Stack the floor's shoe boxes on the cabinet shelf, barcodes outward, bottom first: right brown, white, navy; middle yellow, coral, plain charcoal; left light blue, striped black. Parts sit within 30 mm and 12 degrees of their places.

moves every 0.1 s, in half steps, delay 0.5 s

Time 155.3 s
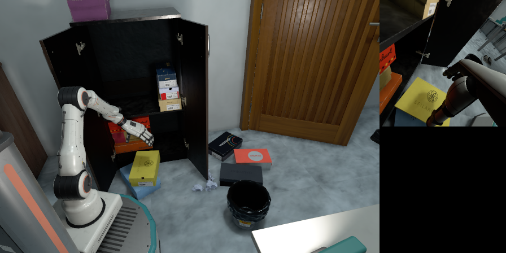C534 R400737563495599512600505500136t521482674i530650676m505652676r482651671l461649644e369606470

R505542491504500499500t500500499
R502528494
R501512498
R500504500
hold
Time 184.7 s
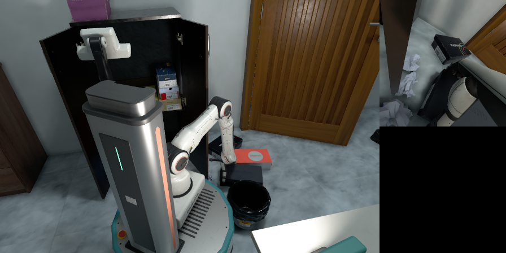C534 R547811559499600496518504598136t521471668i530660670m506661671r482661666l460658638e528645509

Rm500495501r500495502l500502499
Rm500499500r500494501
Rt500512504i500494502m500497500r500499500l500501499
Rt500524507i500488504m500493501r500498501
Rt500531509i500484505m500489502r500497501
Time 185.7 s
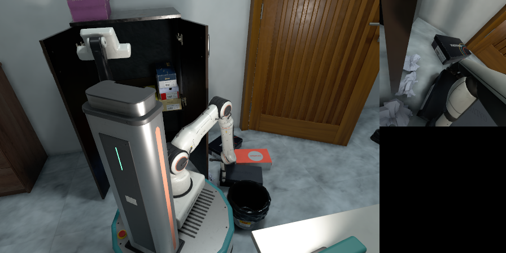C534 R547811558499600496518505598136t523477670i530656672m506653677r482652672l460649644e528645509

Rt494522504i500484505m501483502r501491502l500499501
R499504498
R496504480
R492504458t494521503l501496502
R497504441
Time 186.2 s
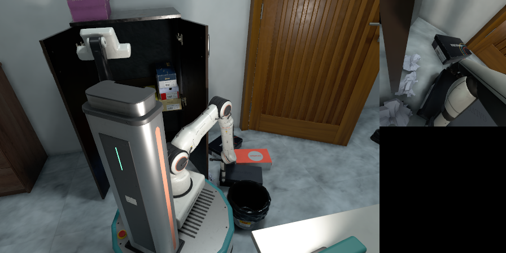C534 R547810558499600495518505598136t524477671i530656672m505653677r482652672l460649645e528645509

R507506435
R532506449502502501500t492520503r501490502l500498501
R556506465
R570504477t489519503
R573504480
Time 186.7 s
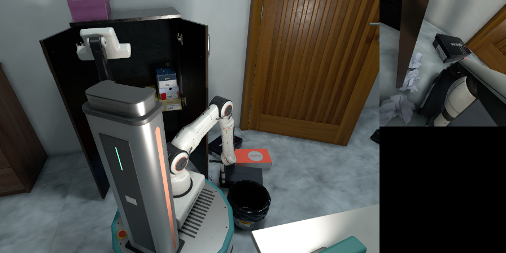C534 R547810553499600495518505598136t523477671i530656672m506654677r482653672l461648645e529644507

R573504480t487519502
R573506480
R572506482
R574504482t487518502i500483505
R573504480
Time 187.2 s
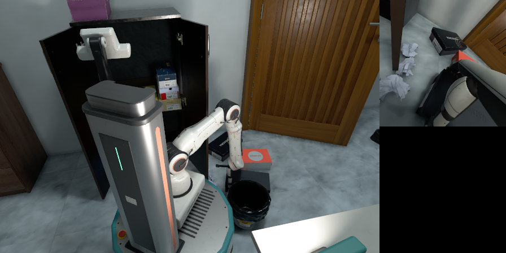C534 R559810543499600495518505598136t525477671i530656672m506653677r482652672l461647646e537644498

R573506480
R572506482
R573506480t487518502m501482502r501490503
R573506480
R573506480
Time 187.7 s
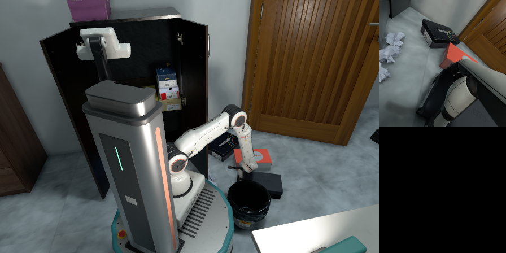C534 R578810538499600495518505598136t524477671i530656672m506653677r483652672l461647645e543648490

R573506480i500484505r501488503l499499501
R569506479
R562506466502496501500
R552506453502490501500t489518502r501487503l499496502
R535506438502486501500
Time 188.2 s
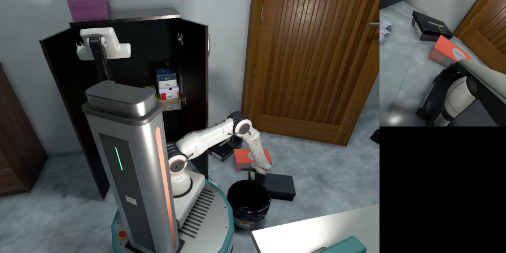C534 R597810533500600495518505598136t523476671i530655672m507653677r483652672l462647645e548654483

R517506430502482501500
R508506425500478500500t490518502l499499501
R508506425499478502500
R508506425501480502500
R508506423499480502500t491517503l499496502
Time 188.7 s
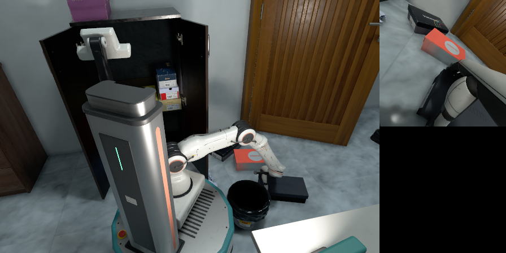C534 R613810525500600496513504599136t522477671i531655672m507653677r483652672l461648645e553663476

R510506424499480502500
R512506426499480502500
R512506424499478502500t493518503l499499501
R514506425501478502500
R514506425502480501500
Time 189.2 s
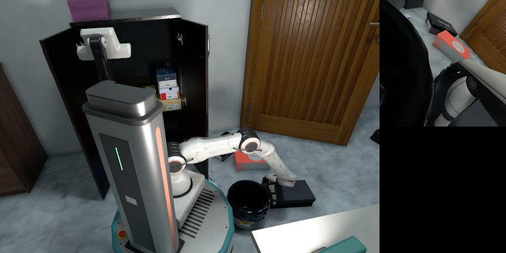C534 R616810506501600496494504600136t521477670i531655672m506653677r483652672l461649645e556666465

R514506427500480500500t495518503m501483502l500496502
R515508429499480502500
R516506434499482502500
R510506445499486502500t495518503l500499501
R506508458499490502500t497514503i500488504m500487502r501490503
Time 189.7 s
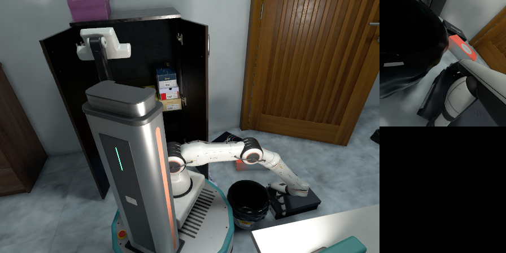C534 R620810486502600496474504596136t520476671i531655672m506653677r483652672l460649645e558673455

R503508476500494500500t499504501i500496502m500496501r500497501l500499500
Rt500499500i500500499m500500499r500500499l500499500
Rt500498499i500500499m500501499r500501499l500501499
Rt500498498i500500499m500501499r500501499
Rt500498498i500501499m500501499r500502499l500501499
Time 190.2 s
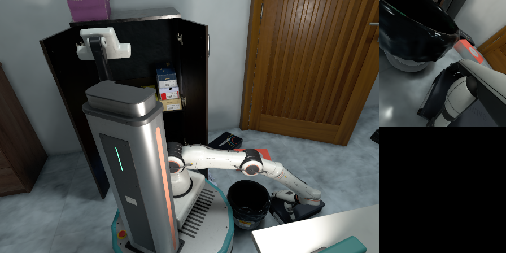C534 R624810470502600496458505591136t521476671i531655672m507653677r483652672l460649645e557684447

Rt500496497i500505496m500506495r500504497l500505496
Rt500492495i500511492m500510492r500511492l501512491
Rt499495496i499511493m500510492r500511491l500512491
Rt498498498i499505498m499506495
R500494500t500500499i500499502
